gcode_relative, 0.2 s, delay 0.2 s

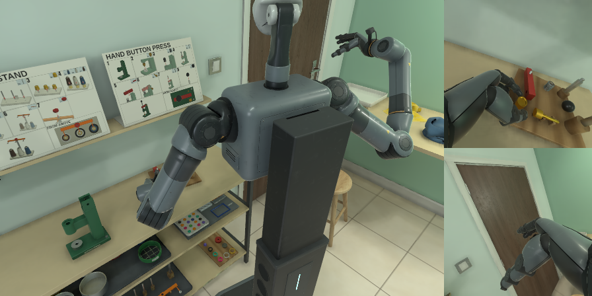R 315 -502 637, 78 46 -42, 59 -75 29, 96, tips 17 -13 122, 29 106 123, 6 107 125, -18 107 121. L 529 254 34, 32 -76 -57, -85 -49 18, 18, tips 17 -23 124, 26 -70 124, 6 -44 75, -13 -40 66. Base. Camera -571 483 946, 75 -38 -54, -46 -89 -1

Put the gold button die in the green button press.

T2 G91 G1 X0.0 Y0.0 Z0.0 A0.0 B0.0 C0.0 S9.0
T2 M100 (thumb) 0.0 -2.0 0.0
T2 M100 (index) 0.0 2.9 -0.7
